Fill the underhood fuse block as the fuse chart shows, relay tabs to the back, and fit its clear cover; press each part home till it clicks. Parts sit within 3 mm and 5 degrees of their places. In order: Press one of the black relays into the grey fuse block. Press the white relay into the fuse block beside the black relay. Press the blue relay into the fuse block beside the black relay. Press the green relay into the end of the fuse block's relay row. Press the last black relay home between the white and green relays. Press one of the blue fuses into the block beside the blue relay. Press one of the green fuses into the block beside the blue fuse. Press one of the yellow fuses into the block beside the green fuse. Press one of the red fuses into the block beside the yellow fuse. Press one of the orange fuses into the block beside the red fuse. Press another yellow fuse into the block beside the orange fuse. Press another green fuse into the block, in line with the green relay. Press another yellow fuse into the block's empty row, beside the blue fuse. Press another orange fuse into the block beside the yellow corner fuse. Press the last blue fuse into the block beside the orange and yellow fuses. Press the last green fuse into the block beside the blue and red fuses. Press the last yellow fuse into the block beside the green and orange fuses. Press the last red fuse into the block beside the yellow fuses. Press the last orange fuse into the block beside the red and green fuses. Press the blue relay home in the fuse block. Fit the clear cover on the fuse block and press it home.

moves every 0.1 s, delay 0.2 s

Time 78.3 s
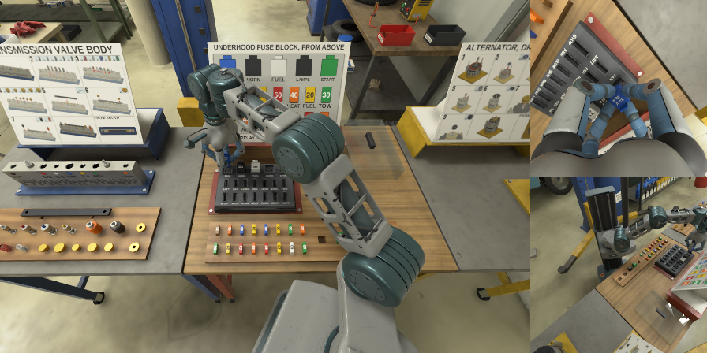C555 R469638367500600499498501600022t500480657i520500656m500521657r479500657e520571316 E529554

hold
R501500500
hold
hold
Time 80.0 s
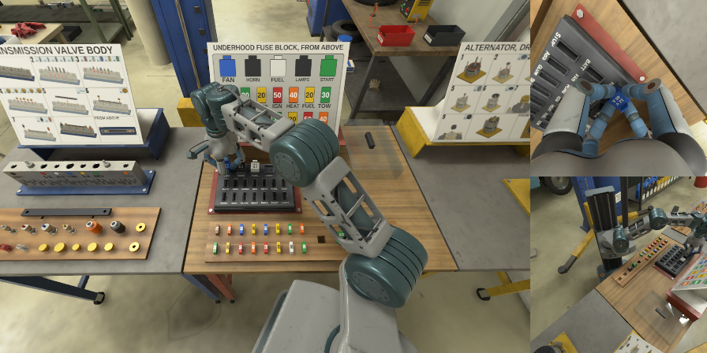C555 R468648368501600501499499600022t500480656i520500656m500521657r479500655e518574317 E529554

R501503500t500500501i500500501m500501500r500500501
R501501500t500498500i502500500m500502500r498500500
R501499500t500496500i504500500m500504500r496500500
R501493500t500492500i508500500m500507500r491500500
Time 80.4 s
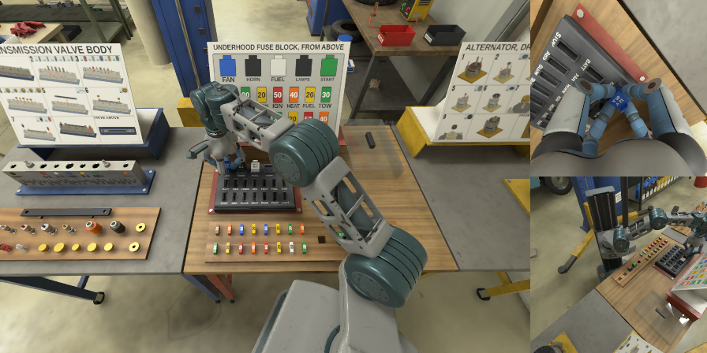C555 R468648367501600501499499600024t500479656i521500656m500522657r479500656e519574317 E529554

R501485499t500491500i509500500m500508500r488500501
R506476497t500494501i506500501r487500502
R512474492t500502501i498500501m500497501r500500502
R525482484t500503501i497500501m500496501r502500501
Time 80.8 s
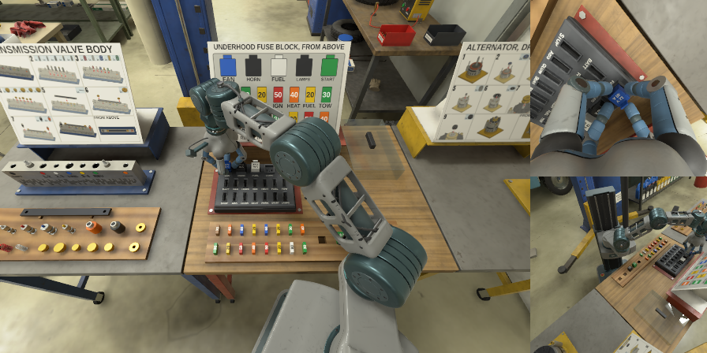C555 R469645367501600501499499600038t500471656i528500657m500529657r472500656e519573316 E529554

R537492475499499500500t500504500i496500500m500496500r504500500
R544497471t500501500i499500500
R546499469499499501500t500504498i493500497m500493497r507500497e546481475
R546500469t500501500i499500500m500499500r504500500
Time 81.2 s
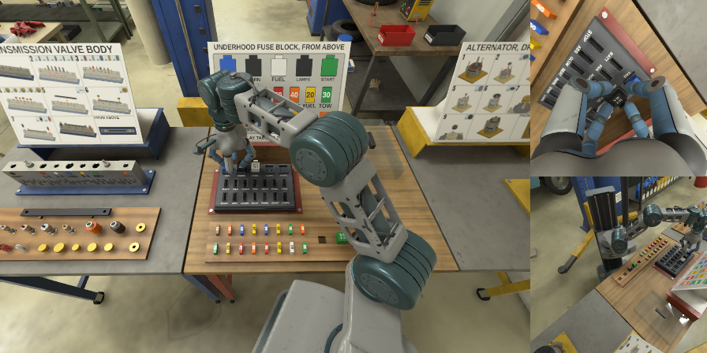C555 R478637361501600501499499600035t500473657i527500658m500527658r470500657e529565310 E529554

R547499469t500503499i495500498m500495498r504500498
R546499469t500506498i490500496m500490496r509500497
R546500469t500499501i502500501m500502501r500500501
R547500469r497500502
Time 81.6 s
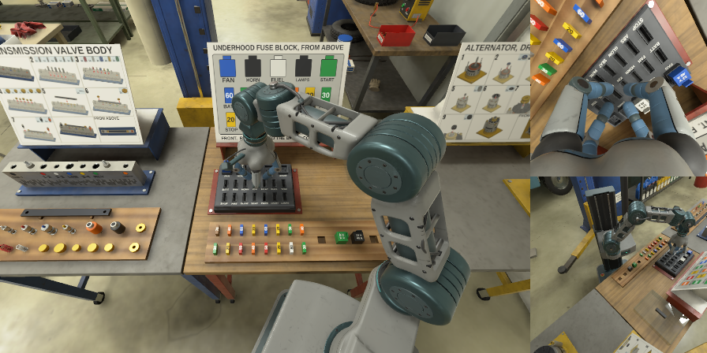C555 R497637348500600501498499600029t500475657i524500656m500524656r475500656e548556299 E529554

R546500469
R545500469
R546500469
R546499469
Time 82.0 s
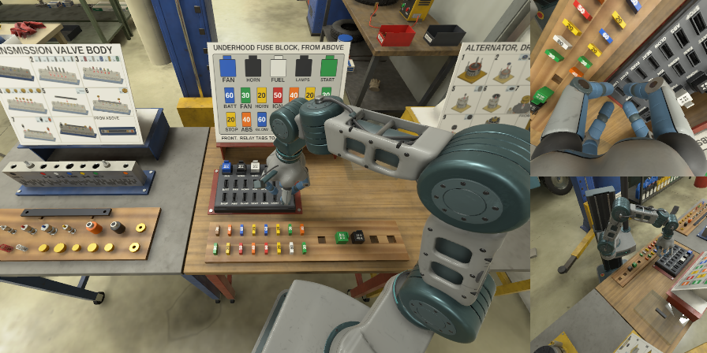C555 R517637335499600501498499600031t500475657i525500657m500524657r475500657e564549285 E529554

R546500470
R546502470
R545504470
R541508473
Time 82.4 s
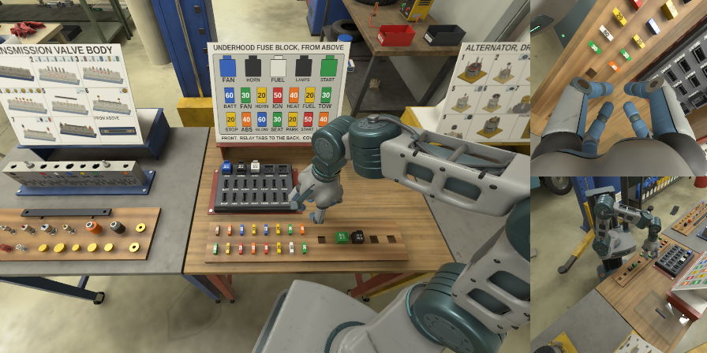C555 R536637322499600501498499600032t500475658i525500657m500525657r474500657e579545270 E529554

R534513477
R522515485
R511514492
R504509497
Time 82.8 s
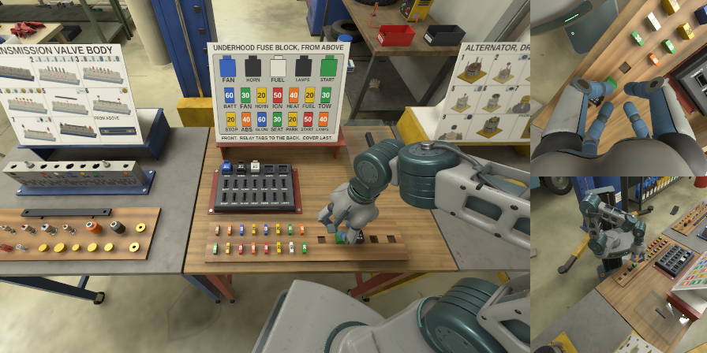C555 R554641311499600501498499600032t500475658i525500657m500525657r474500657e589544256 E529554

R501505500
hold
hold
R500500500
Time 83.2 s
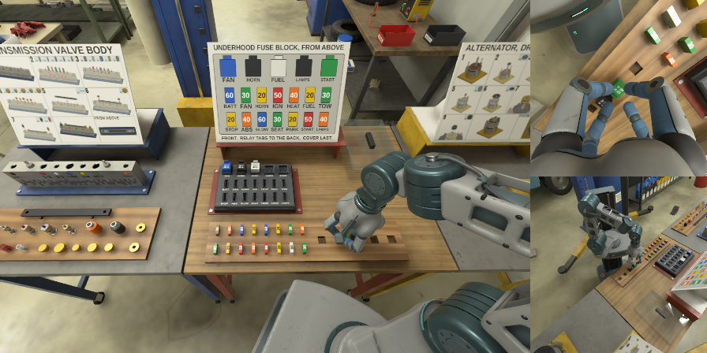C555 R557645309500600500498500600032t500475658i525500657m500525657r474500657e589544255 E529554

hold
hold
R501512501
R502523501500499500500
R501523501
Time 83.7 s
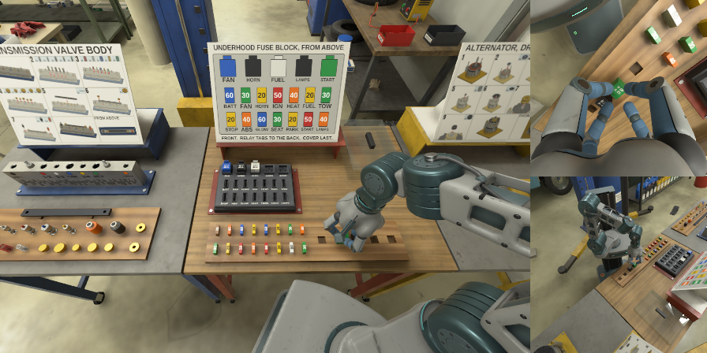C555 R557646309500600500498500600032t500475658i525500657m500525657r474500657e589544255 E529554

R500515500
R500507499
hold
hold
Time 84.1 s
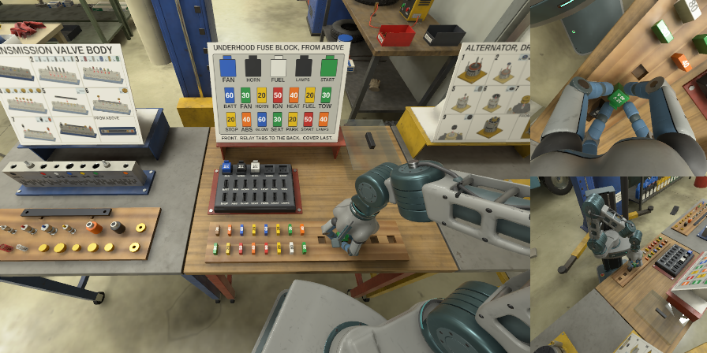C555 R557654309500600500497500600032t500475658i525500657m500525657r474500657e586544260 E529554

Rt500505500i495500500m500496500r504500501
hold
Rt500505500i495500500m500495500r504500500
Rt500502499i497500499m500497499r504500499
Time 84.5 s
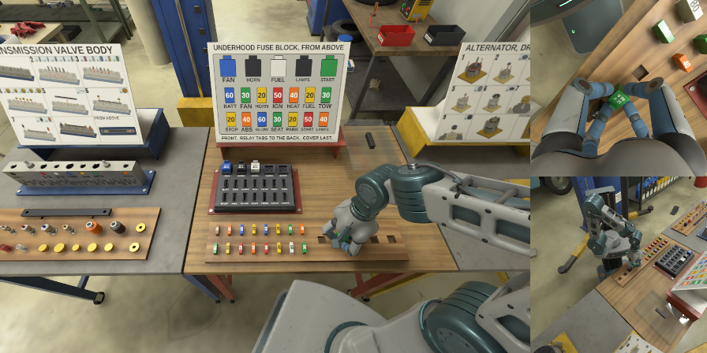C555 R557654309500600500497500600028t500477658i523500657m500524657r476500658e586545260 E529554

Rt500508496i489500494m500488494r512500494
Rt500513493i481500490m500480490r520500490
Rt500514492i479500488m500478488r522500488
R500498500t500513493
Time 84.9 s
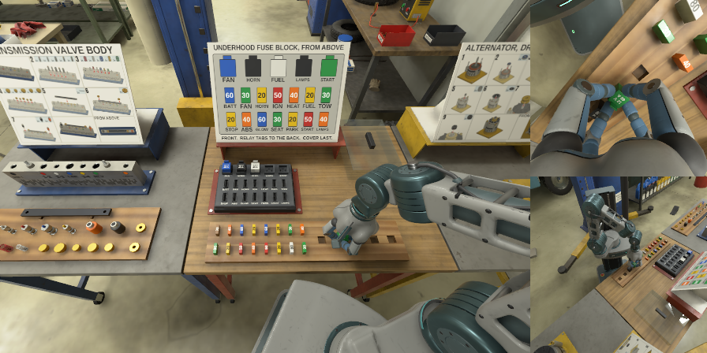C555 R557654309500600500497500600023t500479657i521500657m500522657r478500657e586545260 E529554

R500494501i480500489
R500488501
R500483500
R499479501500496500500
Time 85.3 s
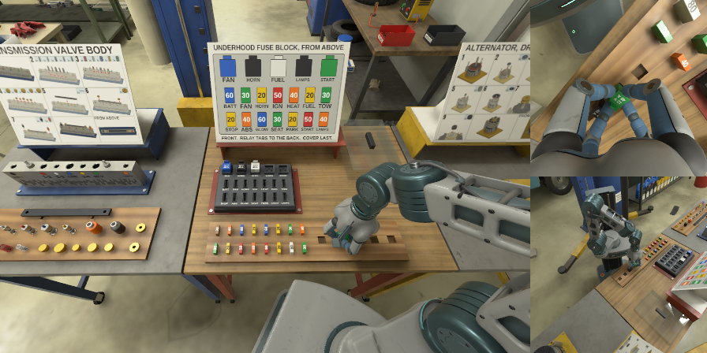C555 R557652309500600500497500600022t500480656i520500656m500521657r479500657e587544260 E529554

R497478503500492500500
R495480507499487500500
R493483511499483500500
R490487516500481500500
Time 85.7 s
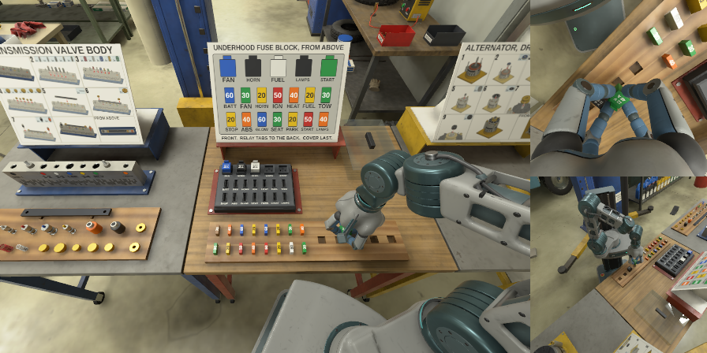C555 R556644310500600500489500599022t500480656i520500656m500521657r479500657e589544256 E529554

R487490518500480500500
R485493522500480499500
R483496525500481500500
R482498527500481500500
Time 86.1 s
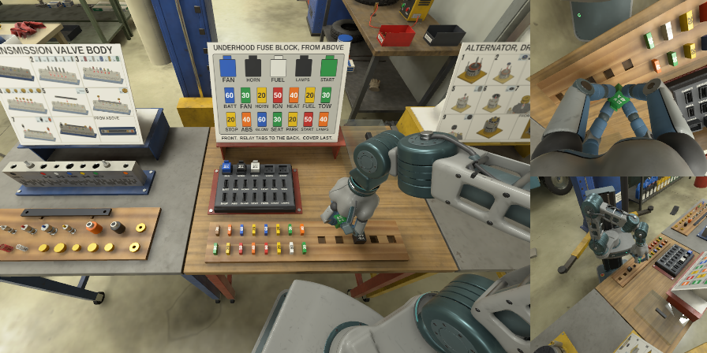C555 R552638317500600499462500593022t500480656i520500656m500521657r479500657e587544260 E529554

R482499527501481500500
R481500527501481500500
R481500527501481500500
R481500528501481500500
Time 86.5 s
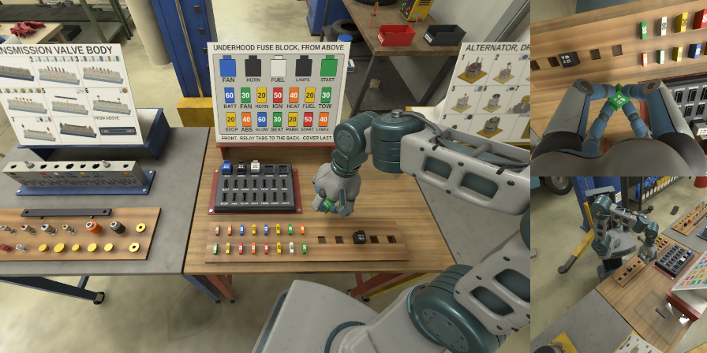C555 R544638328500600499438500578022t500480656i520500656m500521657r479500657e581545270 E529554

R481500528501481500500
R481500528500481500500e484511525
R482500528500481500500
R482501527501481500500
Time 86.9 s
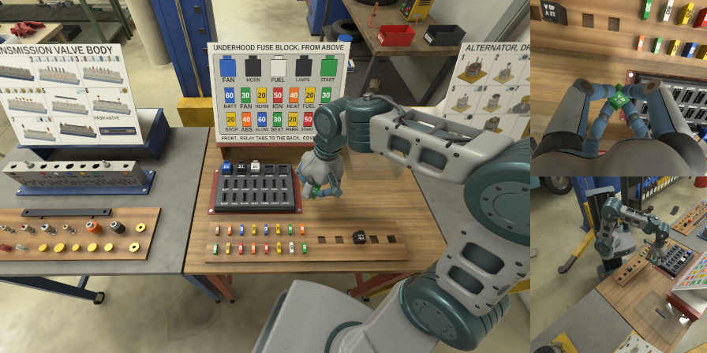C555 R536638340500600500418500558022t500480656i520500656m500521657r479500657e573547281 E529554

R481500528501481501500
R480500528501481501500
R481500527501481500500
R481500527501481500500
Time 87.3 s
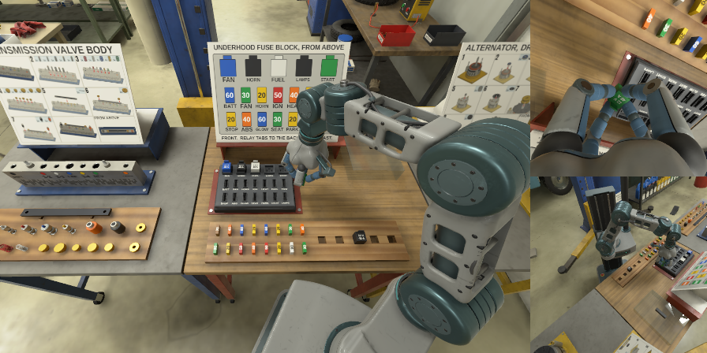C555 R528638352500600499405500533022t500480656i520500656m500521657r479500657e566552292 E529554

R482500527500481500500
R484502524500485500500
R487503520501489500500
R491505513501494500500
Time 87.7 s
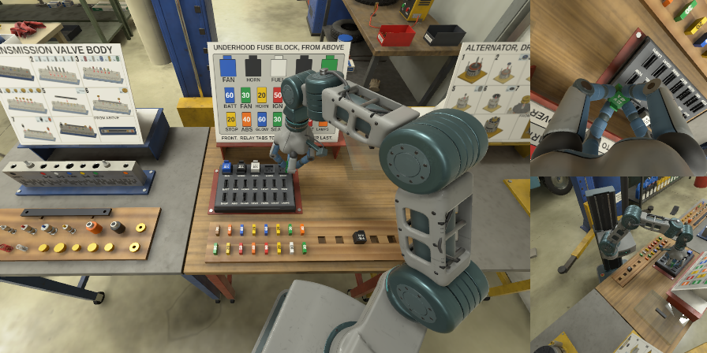C555 R520638363500600499400500505022t500480656i520500656m500521657r479500657e559557302 E529554

R495505508
R497504504
R499502501
R500501499
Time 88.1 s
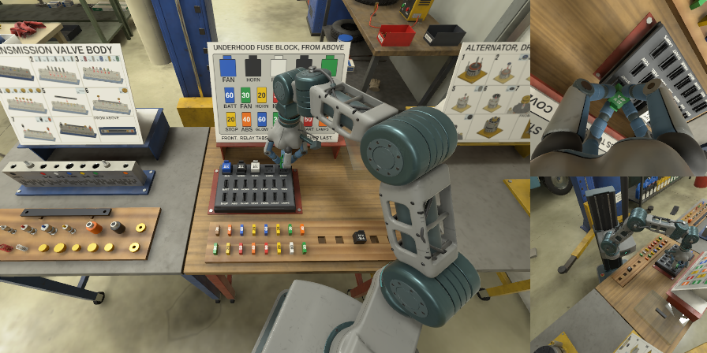C555 R517640368500600499400500498022t500480656i520500656m500521657r479500657e554560308 E529554

hold
hold
hold
R500505500500500501500
R501511500500499502500t500512495m500478488
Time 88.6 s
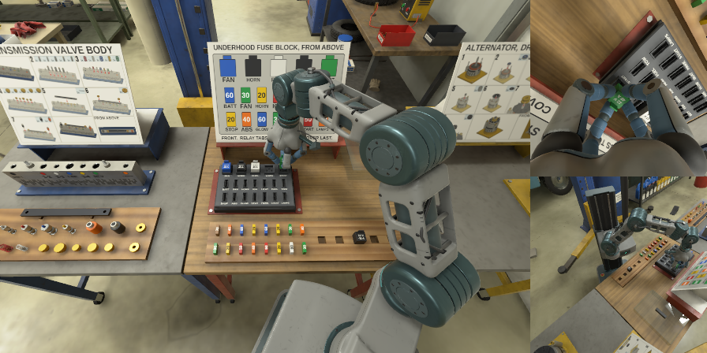C555 R517640368500600500400500498022t500480656i520500656m500521657r479500657e554560308 E529554

R501514500
R501513500
R500512500
R500512500
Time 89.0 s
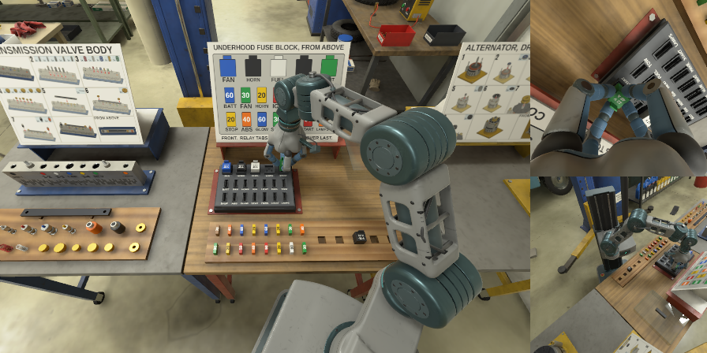C555 R517644368499600500400499497022t500480657i520500656m500521657r479500657e554561309 E529554

R500513500
R500514500
R500512500
R500511501t500513493m500480489
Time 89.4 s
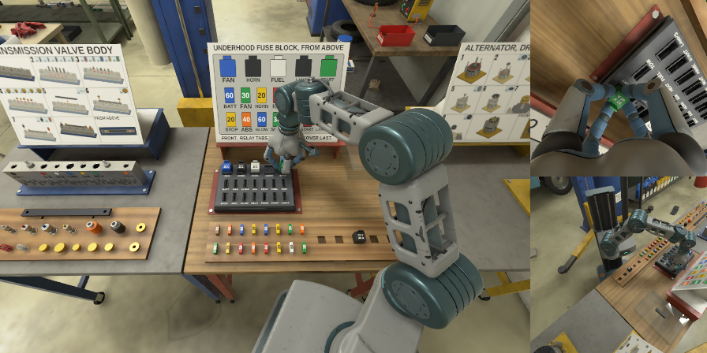C555 R517647369498600500400498497022t500480657i520500656m500521657r479500657e554562310 E529554

hold
R500511501
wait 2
R500506501t500507497i490500495m500490495r510500495
R500502500t500500501i500500501m500500501r500500501
R500500501t500498500i502500500m500502500r498500500
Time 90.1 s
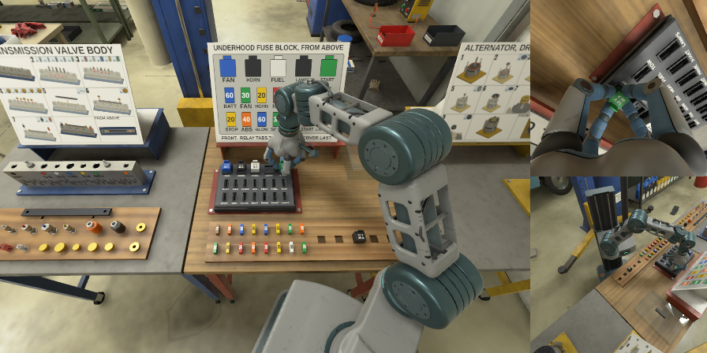C555 R517648369498600500400498497022t500480656i520500656m500521656r479500656e554562310 E529554

R500499500t500496500i504500500m500504500r496500500
R500493500t500492500i508500500m500507500r492500500
R501486500t500492500i509500500m500508500r492500500
R504479496t500494501i506500501m500505501
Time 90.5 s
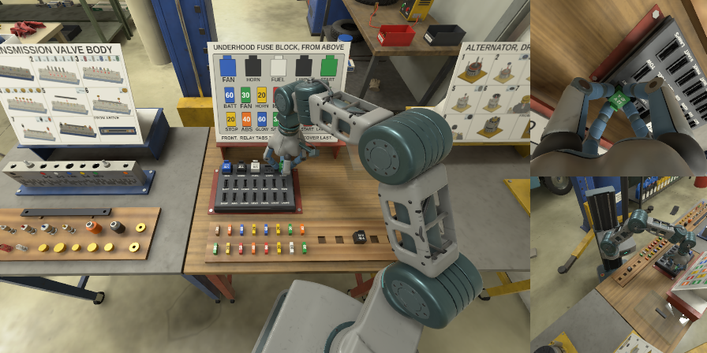C555 R517647368498600500400498497029t500476656i524500656m500525657r476500657e554562309 E529554

R508477491t500500501i500500501m500500501r500500501
R518484479t500504499i493500498m500493498r507500498
R528493469500500499500t500504500i496500500m500496500r503500500
R534498462t500504499i494500498m500494498r505500498
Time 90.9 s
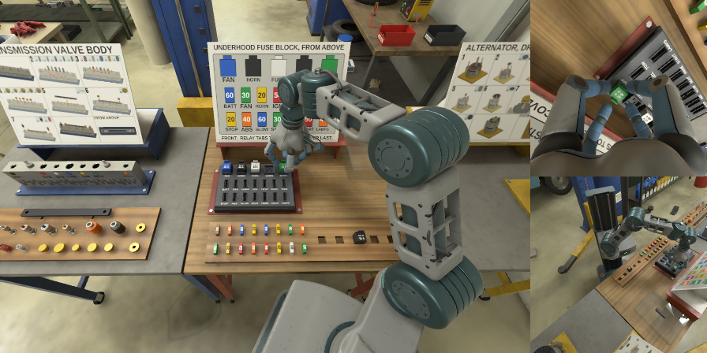C555 R519639365498600500400498497040t500470657i530500657m500530657r470500657e556559306 E529554

R536499460500501499500t500508497i488500495m500487495r512500495
R536500460t500501500i498500500m500498500r502500500
R536500460499500499500t500504499i493500498m500493498r507500498
R536500460t500498501i503500502m500503502r497500502
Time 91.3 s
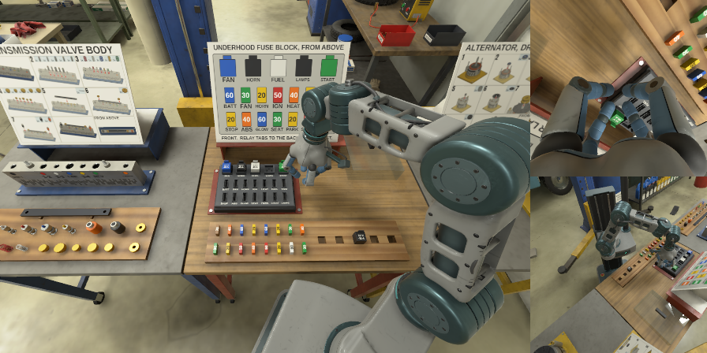C555 R533638350499600501400499498022t500478655i520500654m500519654r480500654e567552292 E529554

R536500460t500497502i506500503m500507503r494500503
R536499459t500496502
R535500459
R535502460
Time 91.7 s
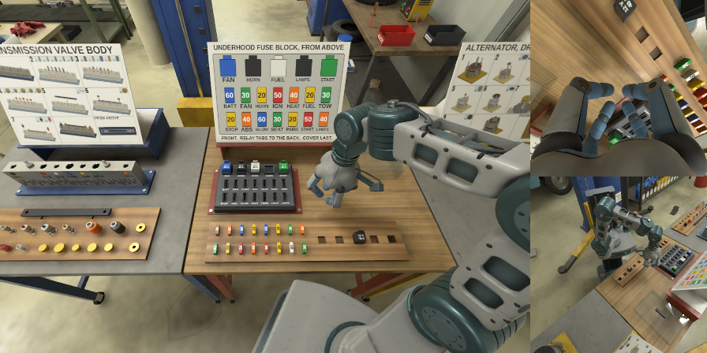C555 R549638333500600501400500498028t500476657i523500656m500523657r477500656e579546275 E529554

R535504462
R531508466
R525512472
R516514482
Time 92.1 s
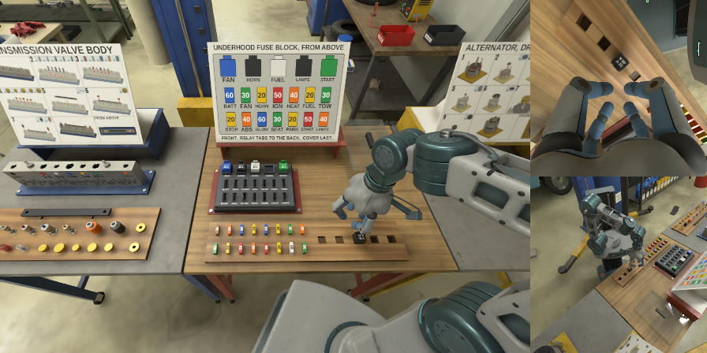C555 R564639316500600501400500498033t500474657i525500657m500526658r474500657e589544258 E529554

R508513491
R503508497
R501504499
hold
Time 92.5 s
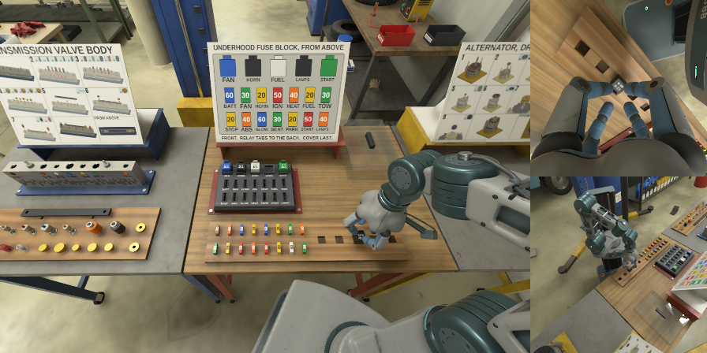C555 R569645310500600500400500498033t500474657i526500657m500526658r474500657e591544251 E529554

hold
hold
R502504499500502500500
R503509498500503500500
R503514498
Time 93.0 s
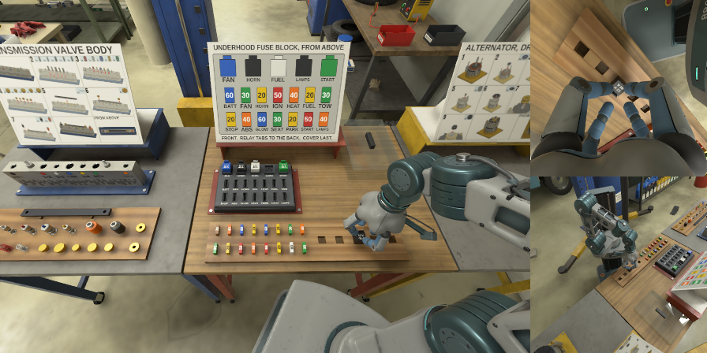C555 R570645310500600500400500498033t500474657i526500657m500526658r474500657e591544251 E529554

R501517499
R500517500
R500514500
hold
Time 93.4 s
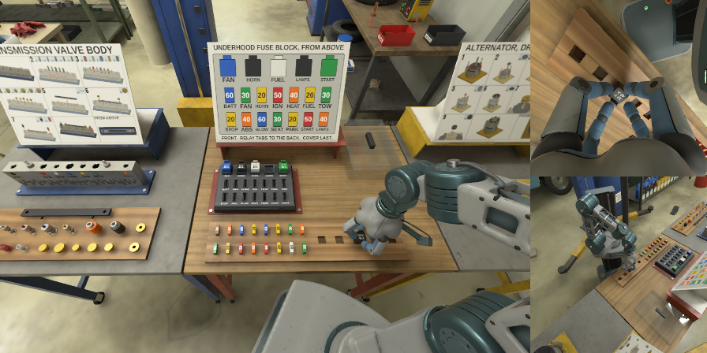C555 R571652309500600500400500500033t500474657i526500657m500526658r474500657e590544253 E529554

R500502500
R500500500
Rt500505500i495500500m500495500r505500500
hold
Rt500505500i495500500m500494500r505500500
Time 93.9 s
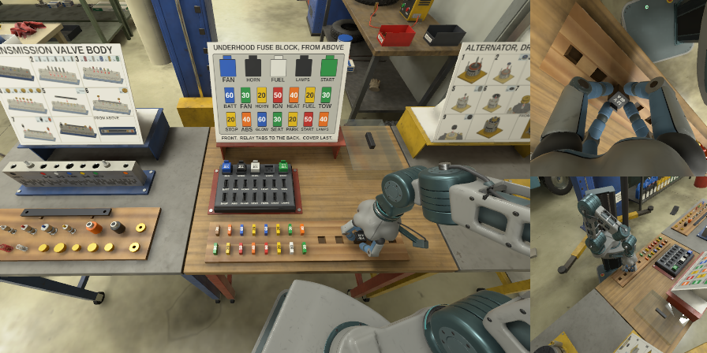C555 R571654309500600500400500500033t500474657i526500657m500526658r474500657e590544256 E529554

Rt500501499i498500498m500497498r503500498
Rt500505497i491500495m500490495r510500495
Rt500509495i485500492m500484491r516500492
R500496500
